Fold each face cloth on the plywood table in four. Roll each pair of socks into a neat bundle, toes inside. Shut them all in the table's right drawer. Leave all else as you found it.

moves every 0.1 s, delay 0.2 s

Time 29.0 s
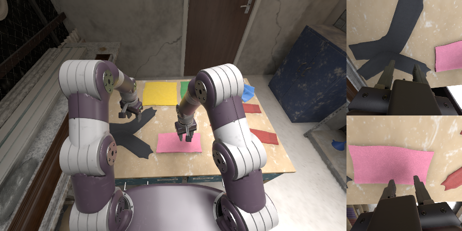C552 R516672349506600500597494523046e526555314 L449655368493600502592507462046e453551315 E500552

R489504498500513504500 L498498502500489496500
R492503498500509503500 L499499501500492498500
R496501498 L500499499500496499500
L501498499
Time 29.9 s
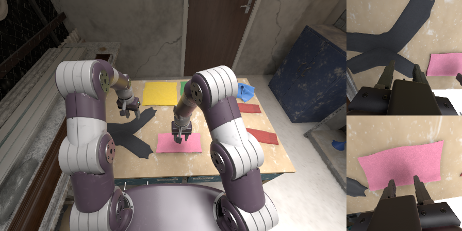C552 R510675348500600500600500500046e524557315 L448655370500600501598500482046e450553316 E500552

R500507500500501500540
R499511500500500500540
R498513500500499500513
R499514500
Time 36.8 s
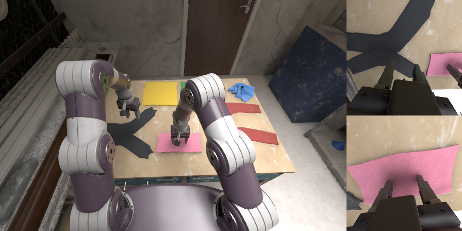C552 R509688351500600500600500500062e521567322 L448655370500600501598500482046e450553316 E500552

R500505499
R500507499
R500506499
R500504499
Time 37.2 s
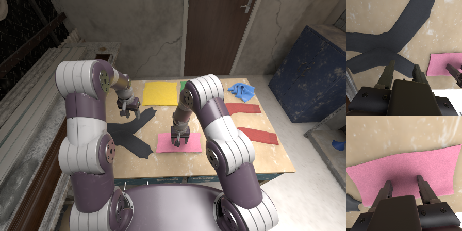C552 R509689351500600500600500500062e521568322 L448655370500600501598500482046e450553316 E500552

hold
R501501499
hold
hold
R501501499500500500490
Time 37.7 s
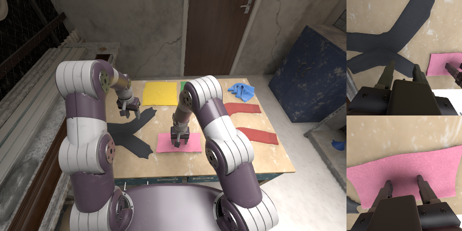C552 R509691351500600500600500500062e520570323 L448655370500600501598500482046e450553316 E500552

R501501499500500500490
R500501499500500500493
hold
hold
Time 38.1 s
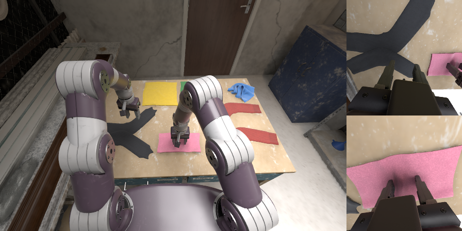C552 R509691351500600500600500500046e520570323 L448655370500600501598500482046e450553316 E500552

hold
R501501499500500500490
R501501499500500500490
R501501499500500500496
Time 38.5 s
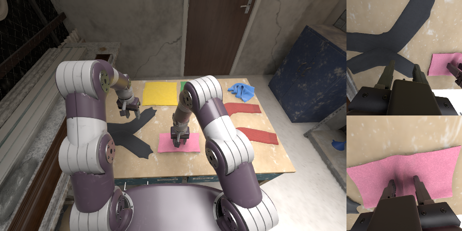C552 R509691351500600500600500500037e520570323 L448655370500600501598500482046e450553316 E500552

hold
R501501499500500500497
hold
hold
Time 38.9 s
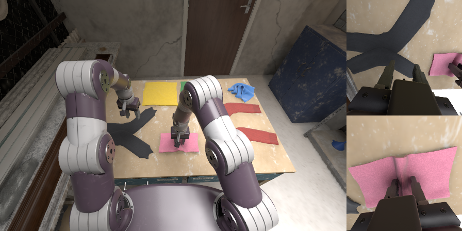C552 R509691351500600500600500500030e520570323 L448655370500600501598500482046e450553316 E500552

hold
R501501499500500500490
R501501499500500500490
R500501499500500500490
R500501499500500500490
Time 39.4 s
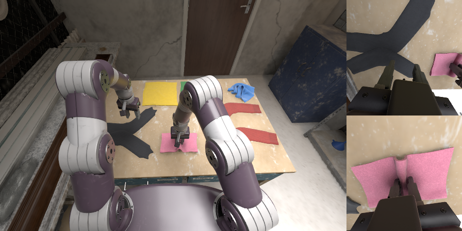C552 R509691351500600500600500500021e520570323 L448655370500600501598500482046e450553316 E500552

R501501499500500500493
R501501499500500500493
R500501499500500500495
R500501499500500500495
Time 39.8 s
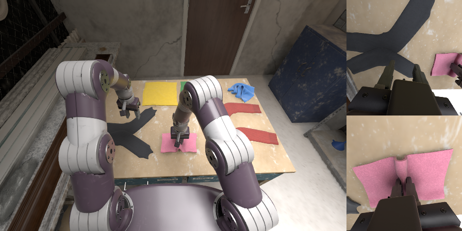C552 R509691351500600500600500500010e520570323 L448655370500600501598500482046e450553316 E500552

R501501499500500500495
hold
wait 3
R501496498
R501490498
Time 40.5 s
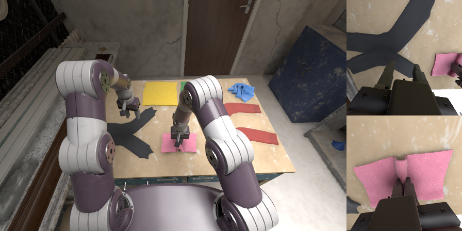C552 R509691351500600500600500500010e520570323 L448655370500600501598500482046e450553316 E500552

R500483498
R500477499
R501475499
R501474498
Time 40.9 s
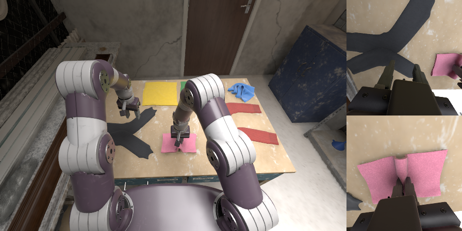C552 R509687351500600500600500500010e521566321 L448655370500600500598500482046e450553316 E500552

R501472497
R501471495
R502473493
R503476491
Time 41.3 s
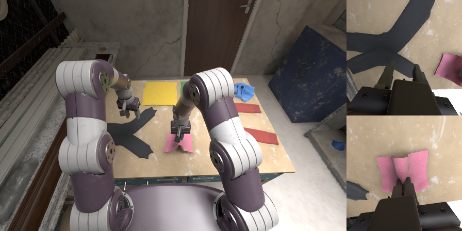C552 R509675350500600501600500500010e523558316 L448655370500600500598500482046e450553316 E500552

R504483490
R504489489
R505493486
R506495483
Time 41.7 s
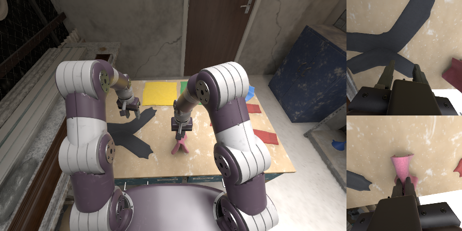C552 R510665347500600501600500500010e526551309 L448655370500600500598500482046e450553316 E500552

R508496479
R510496476
R511497474
R511498472
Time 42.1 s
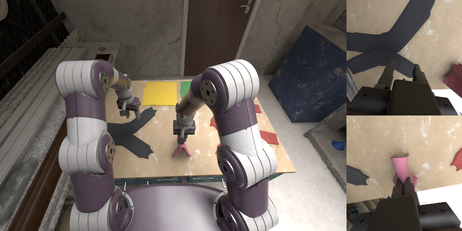C552 R513663340500600500600500500010e527547305 L448655370500600500598500482046e450553316 E500552

R509498476
R507499482
R504499490
R502499496
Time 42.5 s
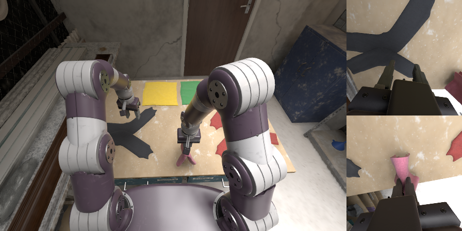C552 R517662329500600501600500500010e530543299 L448655370500600500598500482046e450553316 E500552

hold
hold
hold
hold
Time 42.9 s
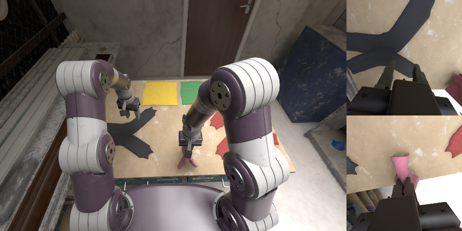C552 R518662327500600500600500500010e530542298 L448655370500600500598500482046e450553316 E500552

hold
hold
hold
hold
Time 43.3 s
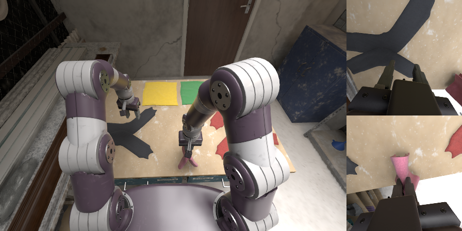C552 R518662327500600500600500500010e530542298 L448655370500600501598500482046e450553316 E500552

hold
hold
hold
hold
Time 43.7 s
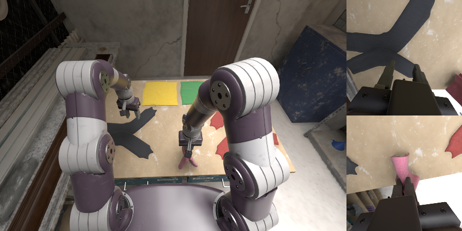C552 R518662327500600500600500500010e530542298 L448655370500600501598500482046e450553316 E500552

hold
hold
hold
hold
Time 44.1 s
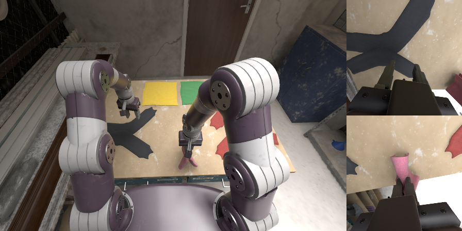C552 R518662327500600500600500500010e530542298 L448655370500600501598500482046e450553316 E500552

hold
hold
hold
hold
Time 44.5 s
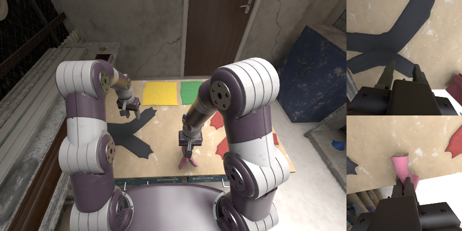C552 R518662327500600500600500500010e530542298 L448655370500600501598500482046e450553316 E500552

hold
hold
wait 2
R499499499500500503500
R499500499500500506500
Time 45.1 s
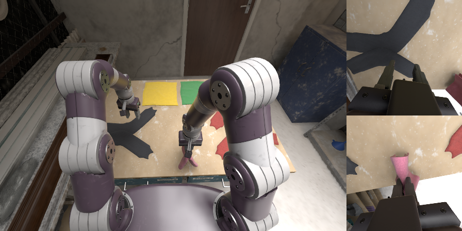C552 R518662327500600500600500500010e530542298 L448655370500600501598500482046e450553316 E500552

R499500499500500509500
R498499499500500512500
R498499499500500514500
R498500499500500514500
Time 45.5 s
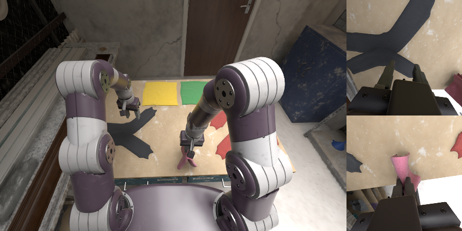C552 R517663327490600500600510500010e532542299 L448655370500600501598500482046e450553316 E500552

R498500499500500513500
R499500500500500513500
R500500500500500514500
R500500499501500514500
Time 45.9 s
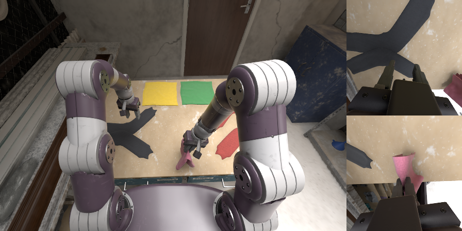C552 R516663327471596500596529500009e538543300 L448655370500600501598500482046e450553316 E500552

R501501499501500513500
R503503500500500511500
R507507500500500510500
R510511499500500510500
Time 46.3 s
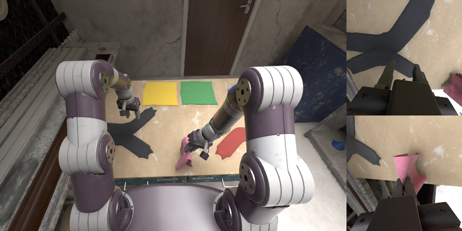C552 R517664327453588500588547500009e544547302 L448655370500600501598500482046e450553316 E500552

R510511499501500508500
R508508499501500505500
R504504498
hold
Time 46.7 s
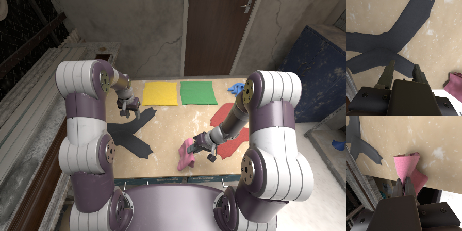C552 R521668327442582501582558500009e552554307 L448655370500600501598500482046e450553316 E500552

hold
hold
R500499500500500501500
hold
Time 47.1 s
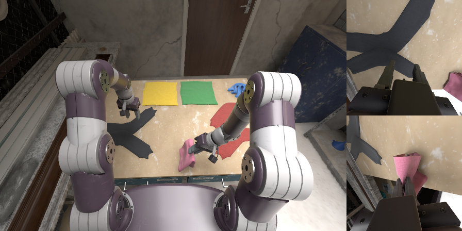C552 R521669327442581501581558500009e553555308 L448655370500600501598500482046e450553316 E500552

hold
R503500499
R507502499500500501500
R510503499
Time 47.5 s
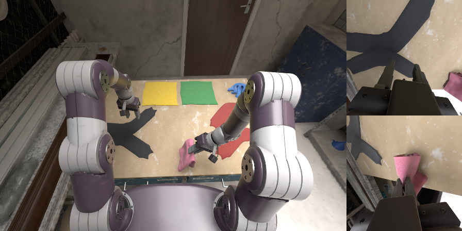C552 R522669327441581501581559500009e553555309 L448655370500600501598500482046e450553316 E500552

R513504500500500502500
R514505501
R514506501500500501500
R513506500500500501500
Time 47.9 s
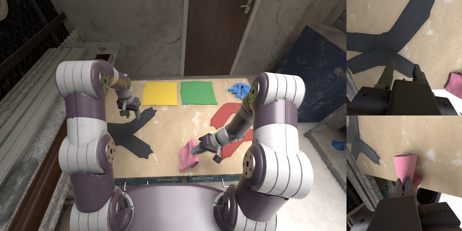C552 R527671327439580501580561500009e557557310 L448655370500600501598500482046e450553316 E500552

R513506501500500502500
R513507500500500502500
R513508501
R512508500500500501500
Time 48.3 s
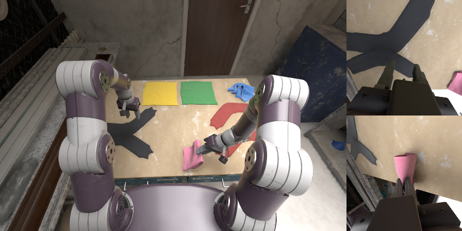C552 R533674328438578500578562500009e563561312 L448655370500600501598500482046e450553316 E500552

R511508500500500502500
R508507500
R506506500500500501500
hold
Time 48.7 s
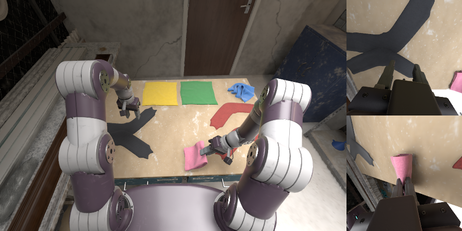C552 R538678328436577500577564500009e569565314 L448655370500600501598500482046e450553316 E500552

R501500500
hold
hold
hold
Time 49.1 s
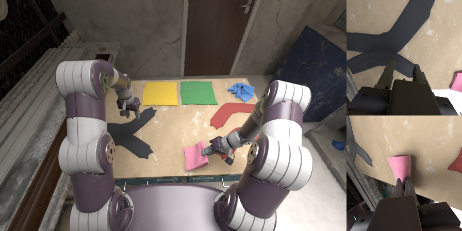C552 R539679329436577500577564500009e570567314 L448655370500600501598500482046e450553316 E500552

R501501499
R503504499
R505506500
R506508500
R506509500
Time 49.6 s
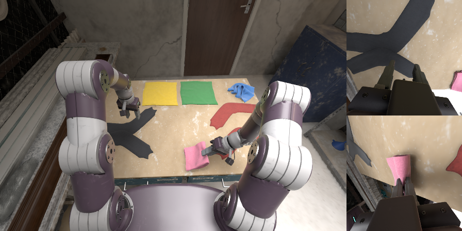C552 R540681329436577500577564500009e571568315 L448655370500600501598500482046e450553316 E500552

R507509500
R506507499
R504505499
hold
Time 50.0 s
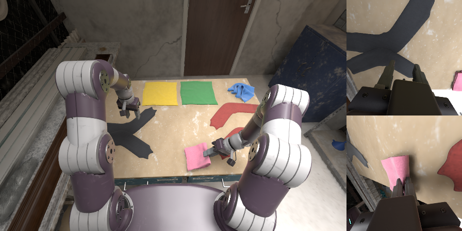C552 R543685329436576500576564500009e574572316 L448655370500600501598500482046e450553316 E500552

R500500499
hold
hold
R499499500500500500533
hold
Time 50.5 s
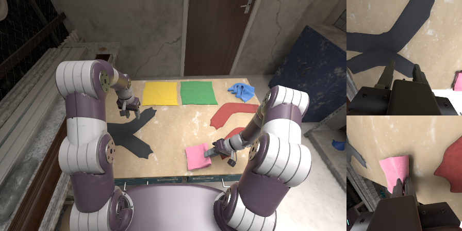C552 R544686329436577500577564500009e575573317 L448655370500600501598500482046e450553316 E500552

R500499499
hold
hold
hold
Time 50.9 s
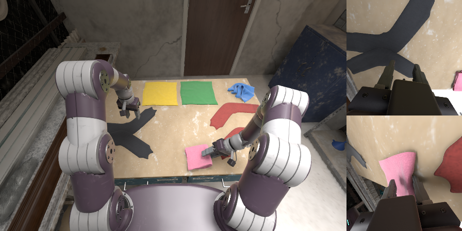C552 R544686329436577500577564500042e575573317 L448655370500600501598500482046e450553316 E500552

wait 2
R502499499
R506498499
R510495499
R513492500
R514490500500500499500
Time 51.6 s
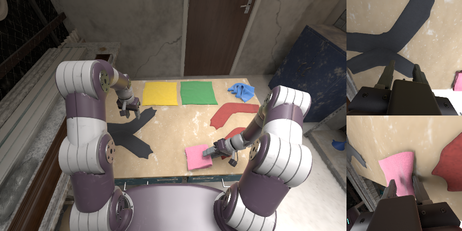C552 R546685329436577500577564500042e576573316 L448655370500600501598500482046e450553316 E500552

R515488500500500497500
R516484504500500492500
R517479509500500487500
R518473515500500485500
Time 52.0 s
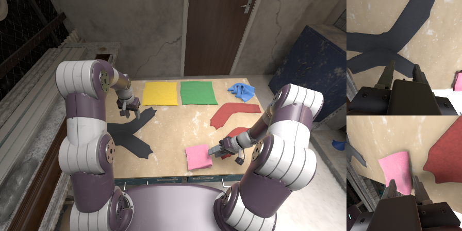C552 R552681329439579500579561500042e578569313 L448655370500600500598500482046e450553316 E500552

R518469519500500485500
R515472518500500487500
R511479514500499491500
R506488507500499495500
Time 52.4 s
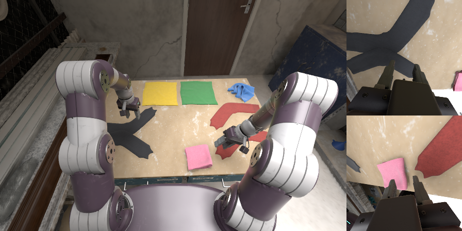C552 R560669337457590501590543500042e572556308 L448655370500600500598500482046e450553316 E500552

hold
hold
hold
hold
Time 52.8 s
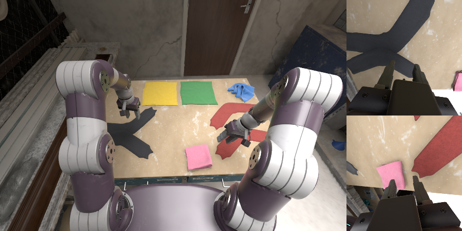C552 R563665339463593500593537500042e568552306 L448655370500600501598500482046e450553316 E500552

R493499506502500500514 L500500502501500500510
R485500513503500499500 L501501506503499500500
R478500521504499497500 L502503511505499499500
R472500527506499497500 L502505514507499499500
R469501530507499497500 L502505516508498499500
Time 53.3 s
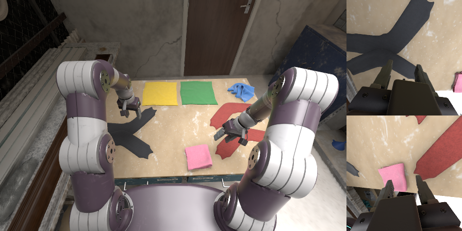C552 R559665342464593502593536501056e566552307 L448655371500600502599501483056e450553316 E500552

R470501530507499497500 L503506516508498499500
R471501531508498497500 L503506517507499500500
R471501532508498497500 L503507518507499500500
R472502531507499497500 L503507519508498499500
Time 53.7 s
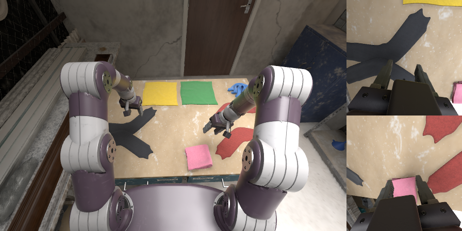C552 R547666355468594509595531506056e557554311 L449658378501599513599501485056e450555318 E500552

R473502532507499497500 L503508519508498499500
R474502533508499497500 L503507520508498499500
R474503533508499497500 L503508520508499499500
R474503533508499497500 L503509520508499500500
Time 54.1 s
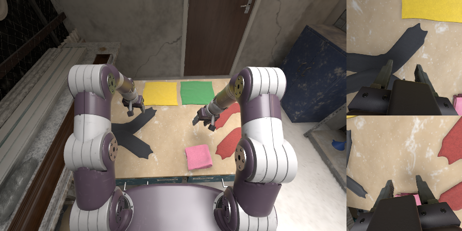C552 R535667369473595518596525511056e549557316 L451661387501597523599501488056e451559321 E500552

R475503533508499497500 L503509521508498500500
R476503534508498497500 L503509522508498499500
R476504536509499497500 L504510523509499499500
R475506539511500498500 L504511526509499499500
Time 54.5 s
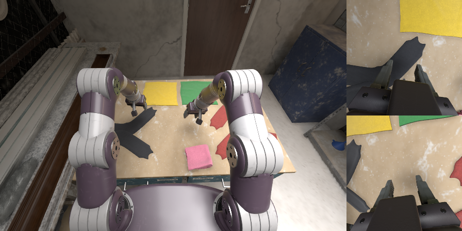C552 R524669384477593527597519515056e541563321 L452666396501594534599502490056e452564325 E500552

R474508542512500498500 L504512529509499499500
R474510544512500498500 L504513531510499499500
R474512545512500498500 L505515533510499499500
R475513544512499498500 L505515532510499499500
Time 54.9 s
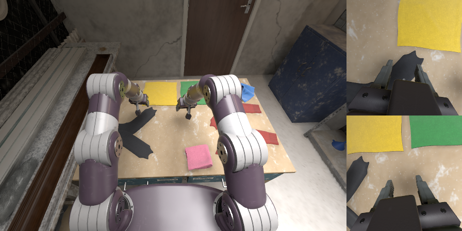C552 R513672401481590540598513518056e534572327 L454671408502589545600501492056e452572330 E500552

R478513541512499498500 L504515530510500499500
R482513535512500498500 L504514527510500499500
R486512529512500498500 L503513523510499500500
R491511521511500498500 L502511517509499500500
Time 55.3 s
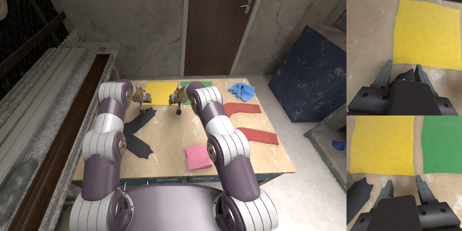C552 R503678420484583553598506520056e527590333 L456678422504582557600500493056e453585335 E500552

R497509514509500499500 L501510511507499500500
R500509508 L501510507
R501509506 L500509505
R501509504 L500509503
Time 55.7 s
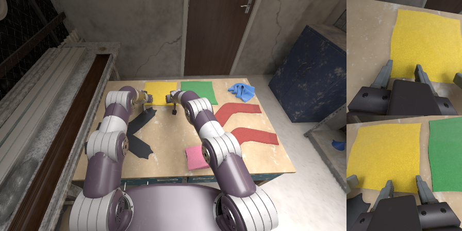C552 R498684429486575564598500521056e523604335 L457684430503575566600501495056e454596337 E500552

R501509502 L500508501
R501506500 L500505501501500500500
R501503499 L500503500
R501501499
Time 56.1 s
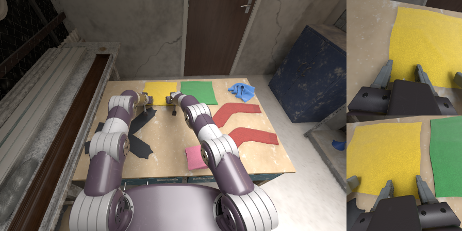C552 R498688432486575565598500521056e524611335 L457688432503575567600501495056e454602338 E500552

hold
hold
hold
R498501498500500500490 L504502498500500500490
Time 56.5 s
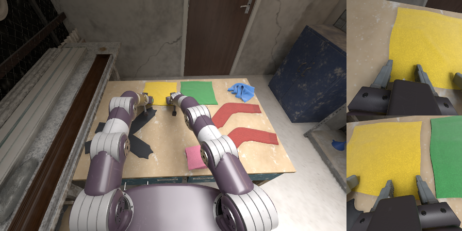C552 R498689433486574566598500521056e524613336 L457689433503574567600501495056e454604339 E500552

R495501498500500500490 L506502498500500500490
R496501498500500500494 L504502497499501500494
R498500498
L501502497
